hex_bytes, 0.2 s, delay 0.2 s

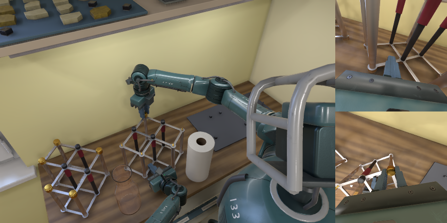R -109 721 750, 0 100 1, 53 0 85, 23. L -82 880 579, -55 29 79, 82 -1 57, 0. Base. Camera 906, -1 69 73, 100 1 0

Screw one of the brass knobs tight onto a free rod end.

800800800802805808ACD800800800800800800FFF800800800
